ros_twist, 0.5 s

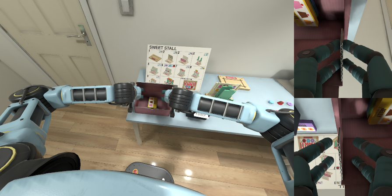R 500 -39 891, 68 5 -73, -8 100 0, 31, tips 19 -24 131, 19 24 131, -19 24 131, -19 -24 131. L 483 154 892, 68 5 -73, -8 100 0, 0, tips 19 4 130, 19 -8 130, -19 -8 130, -19 5 130. Base. Head 12 51. Camera 128 16 1310, 61 13 -78, 21 -98 0

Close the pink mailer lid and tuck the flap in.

right_twist: {linear: {x: -0.066, y: -0.013, z: 0.076}, angular: {x: -0.13, y: 0.17, z: 0.19}}
right_gripper: {position: 0.032}
right_thumb: {thumb_x: 0.000, thumb_y: 0.000, thumb_z: 0.000}
right_index: {index_x: 0.000, index_y: 0.000, index_z: 0.000}
right_middle: {middle_x: 0.000, middle_y: 0.000, middle_z: 0.000}
right_ring: {ring_x: 0.000, ring_y: 0.000, ring_z: 0.000}
left_twist: {linear: {x: 0.000, y: 0.000, z: 0.000}, angular: {x: 0.00, y: 0.00, z: 0.00}}
left_gripper: {position: 0.000}
left_thumb: {thumb_x: 0.000, thumb_y: 0.000, thumb_z: 0.000}
left_index: {index_x: 0.000, index_y: 0.000, index_z: 0.000}
left_middle: {middle_x: 0.000, middle_y: 0.000, middle_z: 0.000}
left_ring: {ring_x: 0.000, ring_y: 0.000, ring_z: 0.000}
cmd_vel: {linear: {x: 0.000, y: 0.000}, angular: {z: 0.000}}
head: {pan: 0.00, tilt: 0.00}
